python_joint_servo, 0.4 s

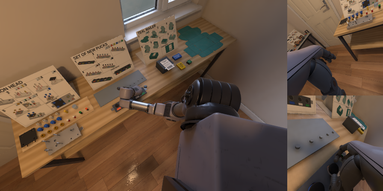R joints 0 12 81 -21 -96 113, 347 -463 20, 1 1 -100, -41 -91 -2, 18, tips 13 23 108, 23 68 109, 5 45 63, -12 43 56, -28 40 51. L joints -29 19 141 8 -74 16, 320 310 187, 0 0 -100, -100 0 0, 96, tips 15 12 123, 26 -105 124, 5 -106 125, -16 -106 122, -40 -102 103. Torso joints 612. Base. Camera 176 -61 865, 11 -43 -89, -97 -25 0
right.servo_j([-0.001, 0.213, 1.421, -0.364, -1.669, 1.978])
right.gripper.move(0.018)
right.move_thumb(0.013, 0.023, 0.108)
right.move_index(0.023, 0.068, 0.109)
right.move_middle(0.005, 0.045, 0.063)
right.move_ring(-0.012, 0.043, 0.056)
right.move_little(-0.028, 0.040, 0.051)
left.servo_j([-0.501, 0.339, 2.456, 0.143, -1.290, 0.272])
left.gripper.move(0.096)
left.move_thumb(0.015, 0.012, 0.123)
left.move_index(0.026, -0.105, 0.124)
left.move_middle(0.005, -0.106, 0.125)
left.move_ring(-0.016, -0.106, 0.122)
left.move_little(-0.040, -0.102, 0.103)
torso.move(0.612)
base.move(0.000, 0.000, 0.000)

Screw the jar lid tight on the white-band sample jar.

right.servo_j([-0.198, 0.272, 1.603, -0.364, -1.300, 1.490])
right.gripper.move(0.017)
right.move_thumb(0.014, 0.023, 0.108)
right.move_index(0.023, 0.069, 0.109)
right.move_middle(0.005, 0.043, 0.072)
right.move_ring(-0.012, 0.040, 0.065)
right.move_little(-0.027, 0.038, 0.057)
left.servo_j([-0.499, 0.335, 2.455, 0.142, -1.291, 0.269])
